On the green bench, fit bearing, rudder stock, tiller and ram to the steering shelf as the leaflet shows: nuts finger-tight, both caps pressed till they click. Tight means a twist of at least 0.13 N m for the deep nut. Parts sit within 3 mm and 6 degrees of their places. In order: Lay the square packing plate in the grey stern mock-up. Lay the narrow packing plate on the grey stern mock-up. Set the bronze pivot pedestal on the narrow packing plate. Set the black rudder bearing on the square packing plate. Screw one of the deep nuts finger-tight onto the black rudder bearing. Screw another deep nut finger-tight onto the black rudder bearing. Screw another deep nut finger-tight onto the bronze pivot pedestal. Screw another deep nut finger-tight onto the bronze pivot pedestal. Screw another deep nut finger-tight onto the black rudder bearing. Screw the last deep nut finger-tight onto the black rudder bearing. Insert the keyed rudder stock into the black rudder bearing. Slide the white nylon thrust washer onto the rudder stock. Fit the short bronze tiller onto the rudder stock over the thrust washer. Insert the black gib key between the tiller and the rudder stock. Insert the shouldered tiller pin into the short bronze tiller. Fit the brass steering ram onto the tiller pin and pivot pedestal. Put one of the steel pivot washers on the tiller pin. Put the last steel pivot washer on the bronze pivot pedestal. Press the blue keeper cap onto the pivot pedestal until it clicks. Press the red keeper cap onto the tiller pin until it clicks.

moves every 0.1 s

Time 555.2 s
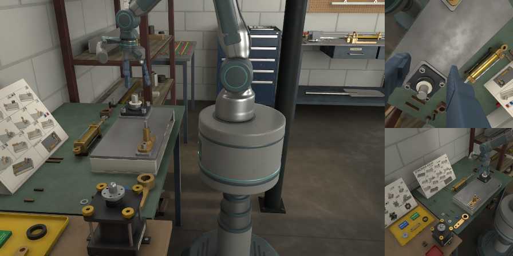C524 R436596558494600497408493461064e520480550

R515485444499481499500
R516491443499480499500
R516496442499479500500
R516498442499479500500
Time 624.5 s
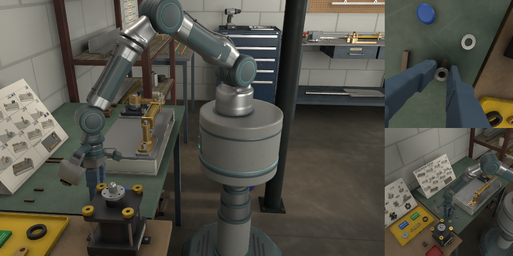C524 R425655455499599485491485402023e477524507

R503480504
R506468517500497500500
R510463530500493500500
R512461538500491499500
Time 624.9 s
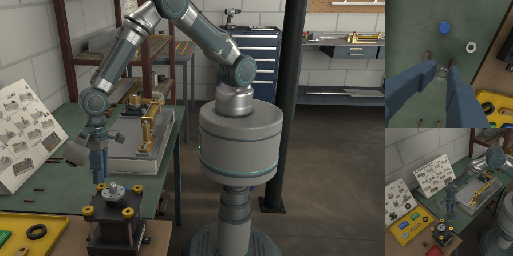C524 R428642463499599484498484401023e481514514

R513460540501491499500
R513460541501491499500
R513460541502490499500
R513460541502490500500
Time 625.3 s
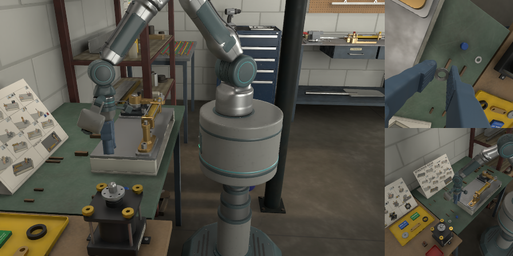C524 R433626481502599485512485402023e490499527

R513461542501490500500
R512466546501490499500
R511471550501489499500
R509478553502488499500
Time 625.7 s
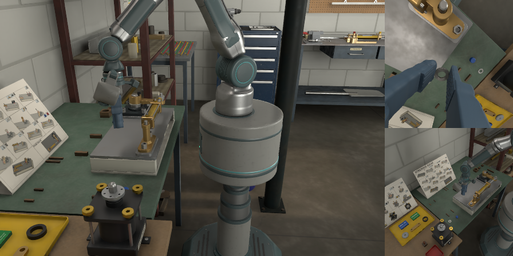C524 R437612501504599486527486405023e500489541

R508485555502487500500
R507492557502487500500
R506496558501487500500
R505498558501487500500
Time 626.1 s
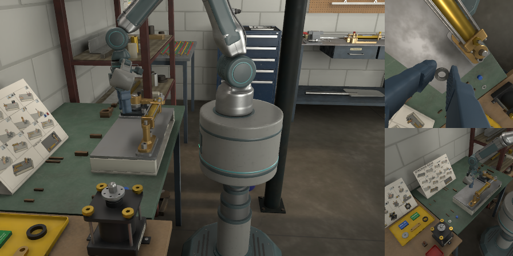C524 R439609522505599488543487411023e506485551

R505499558502487500500
R505499558502487500500
R506500559502487500500
R508500558502487500500
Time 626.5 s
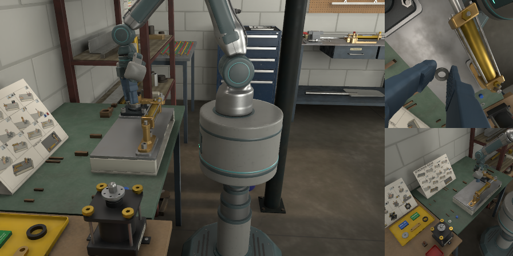C524 R442609550507599490562488422023e509483559

R512501557502487500500
R519502554502488500500
R527503551502488500500
R534504546501489501500
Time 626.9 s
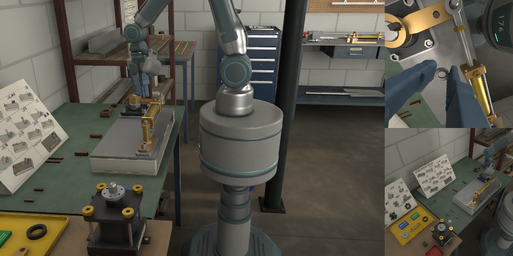C524 R451611573508599493575489435023e513482566

R537505540501490500500
R532505531502492500500
R524504521502495500500
R513501510
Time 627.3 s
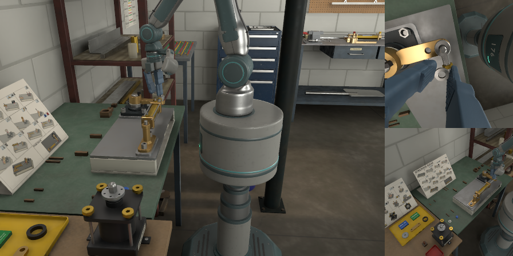C524 R462613584508600494581490442023e520480569

R504500503501499499500
hold
hold
hold
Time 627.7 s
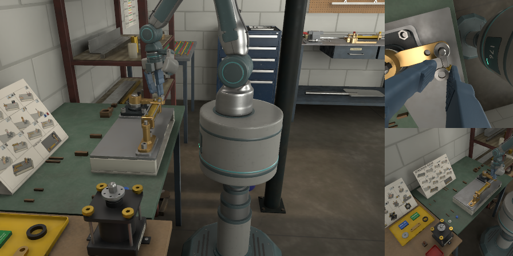C524 R463613585509599495581490442023e520480569

hold
hold
R501499499
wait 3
R505499508
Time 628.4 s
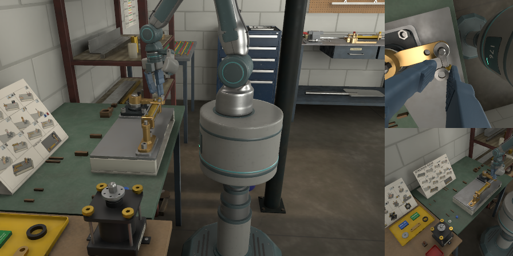C524 R463613585509599495581490442023e520480569

R508500517
R509502520500500501500
R508503517
R505501509
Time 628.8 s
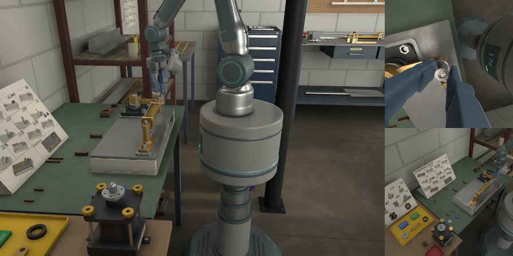C524 R467614593508600494581490443023e521480571

hold
R501499500
hold
hold
R500500499
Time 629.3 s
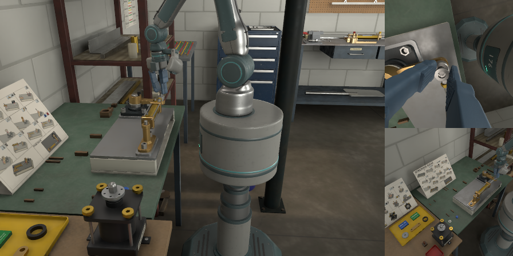C524 R467614594508600495581491443023e521480571

R500501499
R500502499
R501503499
R501504499
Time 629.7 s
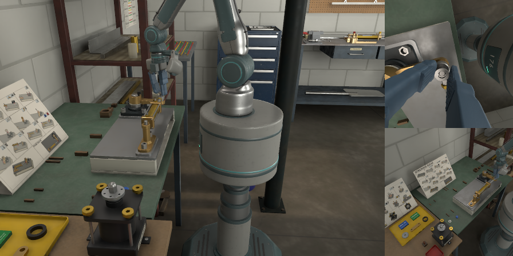C524 R466616593508600495581491443023e519480572

R501504500
R501504500
R501503500
R501499499
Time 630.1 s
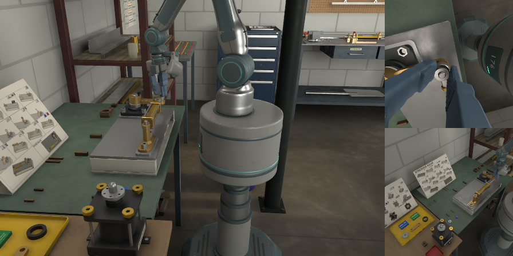C524 R466617593508600495581491443023e518481573

hold
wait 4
R501499499500500500510
R502499498500500500509
hold
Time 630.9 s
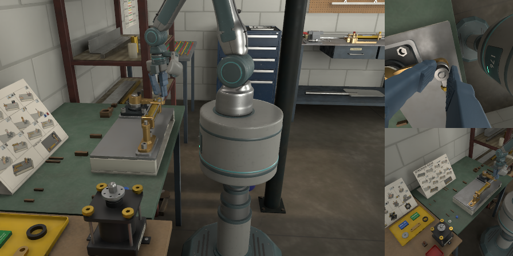C524 R467617593508600495581490443029e518481572

R502499499
hold
hold
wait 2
R501486499
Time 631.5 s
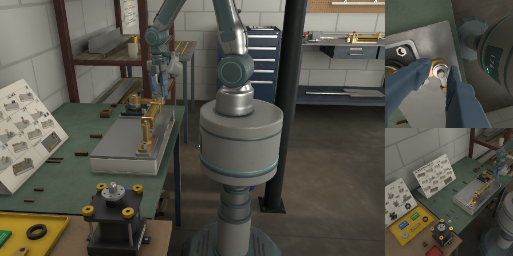C524 R467617593508600495581490443032e518481572

R500473495500499500500
R498471478500496500500
R494478459500493501540
R492483447501491501540
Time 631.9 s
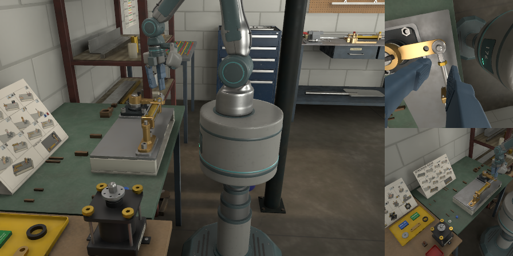C524 R465606581507600496585492449032e527478567

R492486443501491501540
R491490441500490502540
R491495441499490502539
R492498441499490501500
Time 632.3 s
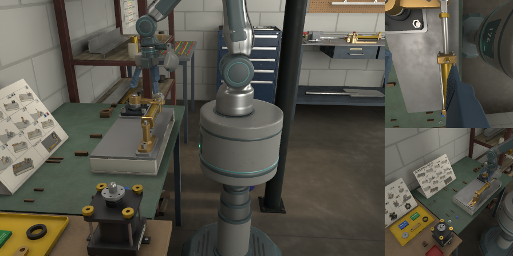C524 R461603556506600499592495462090e531478562

R491499440499490501500
R491499440499490502500
R491500440499490502500
R492500440498490502500
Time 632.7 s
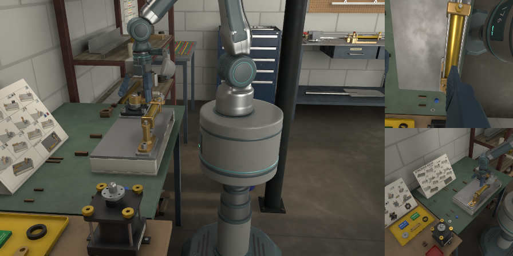C524 R456603530503600501597497476090e525479556

R491500440498490501500
R491501441498490501500
R491505441499490502500
R492512442499490502500
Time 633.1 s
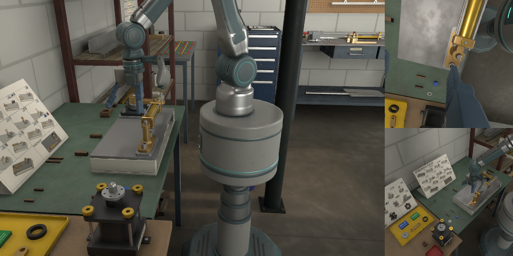C524 R452603507501600501599499489090e517482546

R492520444498490502500
R492529449498491502500
R493535453498492502500
R494539456499492501500
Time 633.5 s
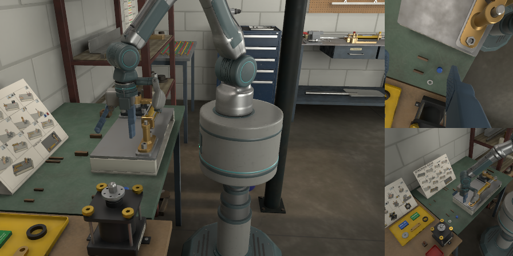C524 R448617482499600501600501504090e506490531

R494541457499493501500
R494542458498493502500
R494542458498493502500
R495541458498493502500
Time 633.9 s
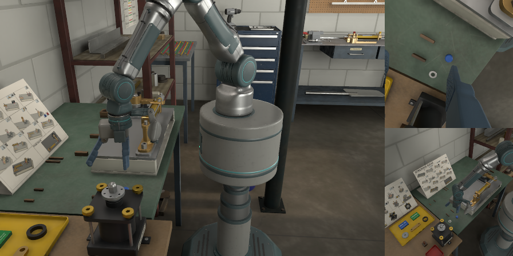C524 R445636463497600500599503515090e496502514

R495540459499493502500
R496532467499494501500
R497523476498495501500
R498512488
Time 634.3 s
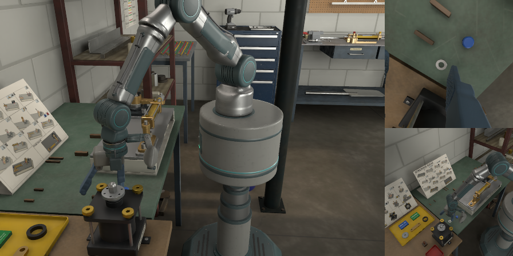C524 R443648450496600499597504523090e491515502

hold
hold
hold
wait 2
R501499501
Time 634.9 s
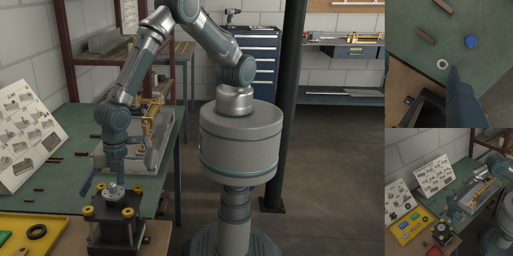C524 R443649450496600498597505523090e490516501

R501499502
hold
hold
hold
R501505500500501500500
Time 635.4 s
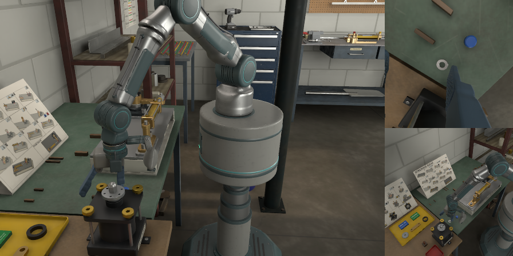C524 R443649450496600498597505523090e490516502

R502511500501503500500
R502513499501503500500
R501511499500503501500
R501508500
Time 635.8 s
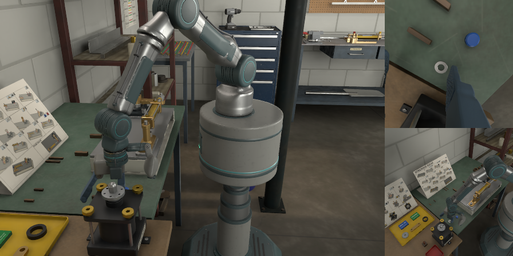C524 R443654449495600500598505519090e489520499

R502506501
R501505501
R501504501
hold
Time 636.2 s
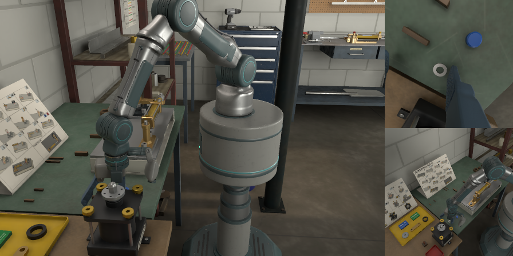C524 R444657450495600499598505518090e488521498

hold
R498500500
R493500499
R487500498
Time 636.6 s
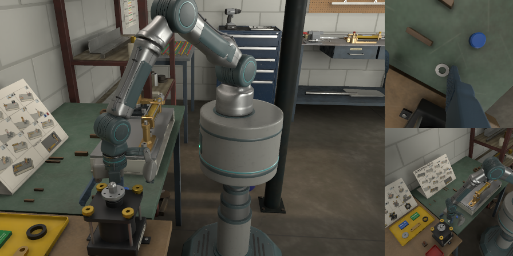C524 R442657449495600500598505519090e488522498

R483500498
R482500498
R484500498
R490500499
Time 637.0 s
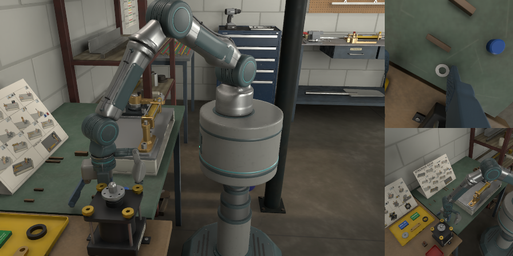C524 R434657448496600500598504518090e484526498

hold
hold
hold
R502491501
